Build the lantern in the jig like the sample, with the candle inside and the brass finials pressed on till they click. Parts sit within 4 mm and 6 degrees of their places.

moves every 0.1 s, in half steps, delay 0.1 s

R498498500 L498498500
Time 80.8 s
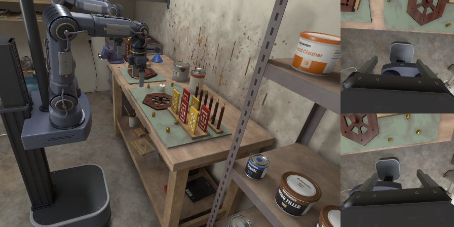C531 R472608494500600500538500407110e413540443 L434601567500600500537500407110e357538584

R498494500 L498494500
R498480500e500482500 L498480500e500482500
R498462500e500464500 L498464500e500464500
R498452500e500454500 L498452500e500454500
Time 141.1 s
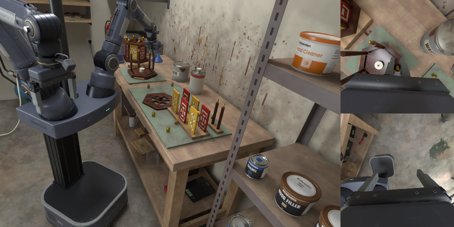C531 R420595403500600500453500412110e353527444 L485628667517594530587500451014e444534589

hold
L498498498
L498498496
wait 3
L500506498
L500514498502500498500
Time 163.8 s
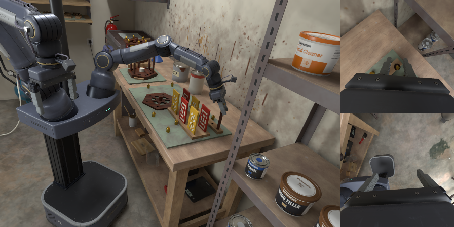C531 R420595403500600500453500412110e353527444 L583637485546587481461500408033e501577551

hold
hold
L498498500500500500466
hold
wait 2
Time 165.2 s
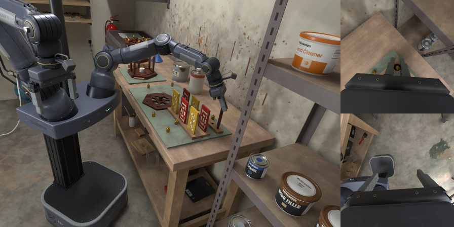C531 R420595403500600500453500412110e353527444 L582630487546587482463500407014e499574554

L458484583500482500500
L447490601500480500500
L443494606500478502500
L443494606500478502500e447450573
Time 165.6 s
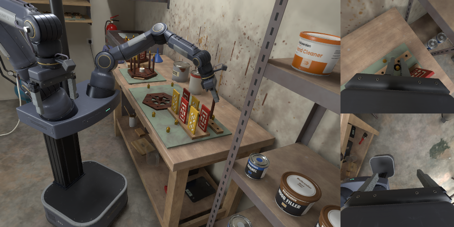C531 R419595403500600500453500412110e353527444 L572628506549586488476500403014e491561570

L443496608500476502500e443452568
L443496608500476500500
L443494608500478500500
L443494604500478502500
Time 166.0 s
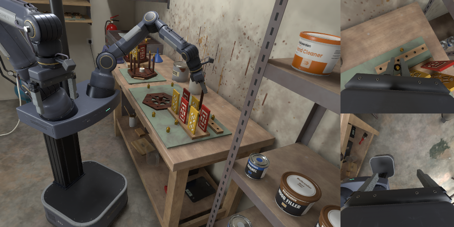C531 R420595403500600500453500412110e353527444 L560627528550586496492500400014e477550582

L443494606500478502500
L443494606500478500500
L443496606500476500500e423460519
L443494608500476500500
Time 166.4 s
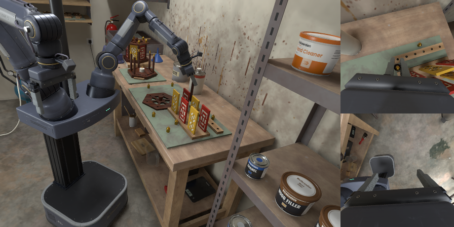C531 R420595403500600500453500412110e353527444 L548627551550586504509499400014e460540587

L443494606500478500500
L443494602502478500500
L439496604502478502500
L437494604500478502500
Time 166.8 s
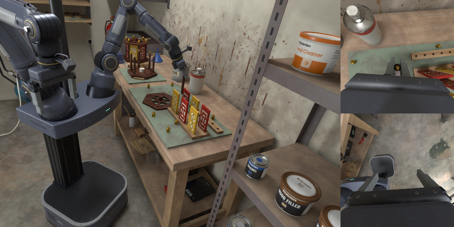C531 R420595403500600500453500412110e353527444 L536626573548587513525500403014e444532584

L437494602500478500500
L435494602500476500500
L433494602500476500500
L431494600500478500500
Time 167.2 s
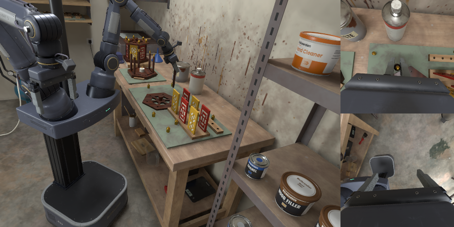C531 R420595403500600500453500412110e353527444 L522625595546587520541499409014e433526576

L429496598502478500500
L428494595502478500500
L424494595500476500500
L422494595500476500500
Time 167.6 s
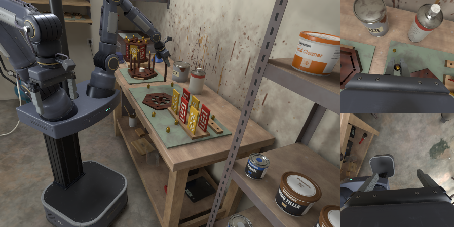C531 R420595403500600500453500412110e353527444 L507624615542586528556500417014e428524570

L420496591500478500500
L418496591500478500500
L416494589500476500500
L414494587502476502500
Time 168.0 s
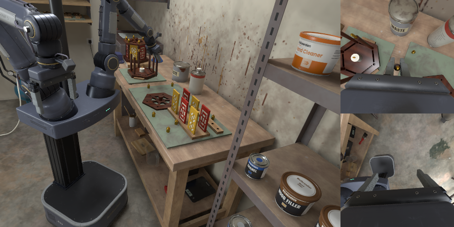C531 R419595403500600500453500412110e353527444 L490623634537586534569499427014e426524568

L419500581502478502500
L425508573500480500500
L446514553500486500500
L468520530
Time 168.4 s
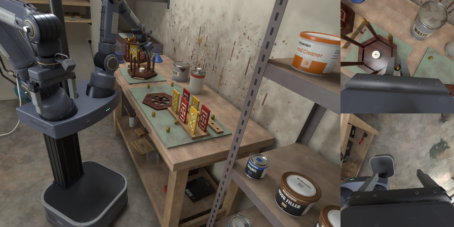C531 R419595403500600500453500412110e353527444 L475625648532587539578499438014e429525571

L487518511
L496512502500498500500
hold
hold
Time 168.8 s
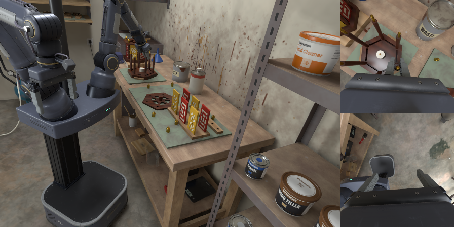C531 R419595403500600500453500412110e353527444 L473627650531587539579500439014e430525573

hold
hold
hold
L500500498
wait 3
L500506500
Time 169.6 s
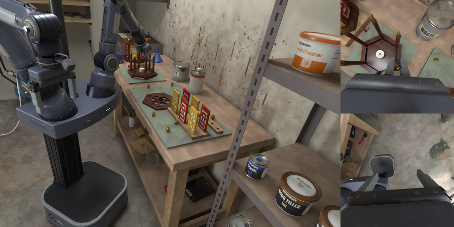C531 R419595403500600500453500412110e353527444 L473627649531587539579500439014e430525573

L500514500502500500500
L498520500
L498522500
L500522500
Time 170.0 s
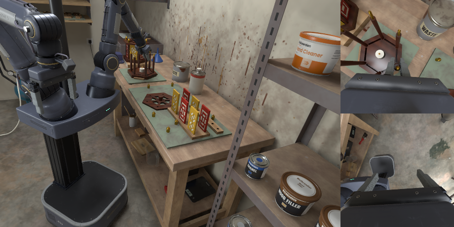C531 R419595403500600500453500412110e353527444 L473631649531586540579500439014e432526575

L498520500
L498518500
L498514500
L498508500
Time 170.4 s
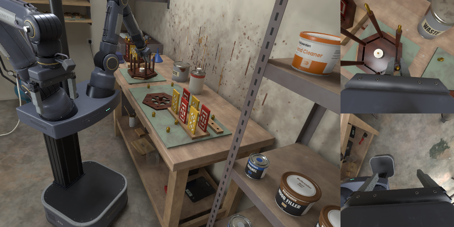C531 R419595403500600500453500412110e353527444 L473635649531586540579500439014e434527577

hold
hold
L498500500500500500516
hold
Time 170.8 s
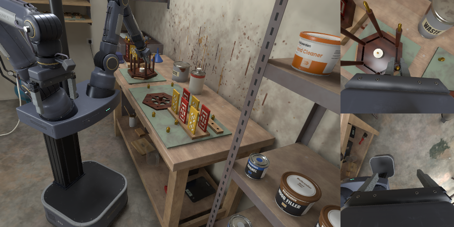C531 R419595403500600500453500412110e353527444 L473636649531586540579500439014e435527577

hold
hold
L500496500
L500486500
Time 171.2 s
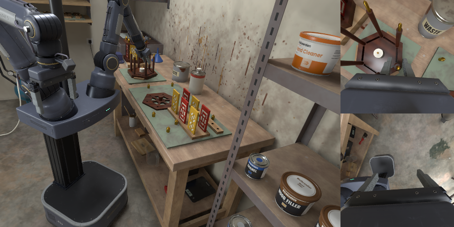C531 R419595403500600500453500412110e353527444 L473636649531586540579500439030e435527577

L500468500
L500440498
L500416496500502500500e463484451
L505410484498508502500
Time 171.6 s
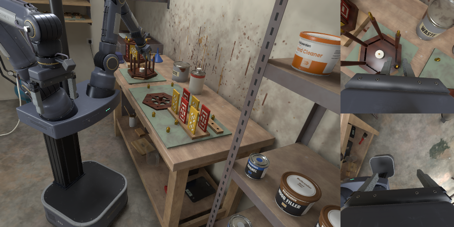C531 R419595403500600500453500412110e353527444 L474624649531586540579500438030e429524571

L512422465498516504500
L524444441496526504500
L531464424496534504500
L534484416494538504500
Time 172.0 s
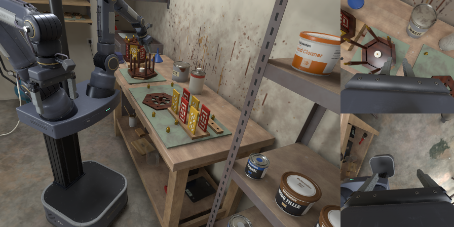C531 R419595403500600500453500412110e353527444 L478612638535588532567501426030e421523561

L534494412496540506500
L534504414496540506500
L534506412496540506500
L534508412495540508500
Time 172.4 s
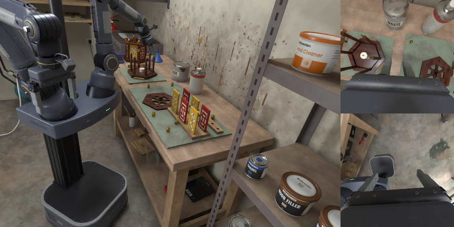C531 R419595403500600500453500412110e353527444 L486612620539590519543501410030e415523559

L532508414495538508500
L532510414498538506500e496500504
L532510414498540506500
L530508416498538506500
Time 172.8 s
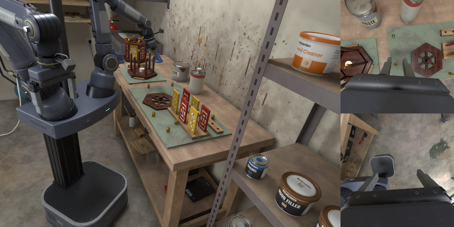C531 R419595403500600500453500412110e353527444 L493614601537593507516501401030e413523560

L530508414497538508500
L530508416499538508500
L531508418500540506500
L530508416500540506500
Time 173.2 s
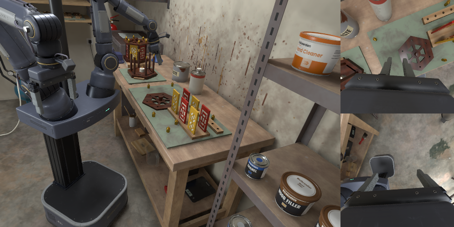C531 R419595403500600500453500412110e353527444 L499615583532595496487500401030e415523564

L530510416501540508500
L530508416502538506500
L530508416502540506500
L527508418502538506500
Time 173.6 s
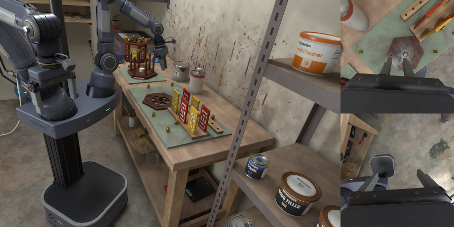C531 R419595403500600500453500412110e353527444 L506617565525596489459500409030e422524571

L529508418504538506500
L529508418504538506500
L529508420504538506500
L527508418504540504500
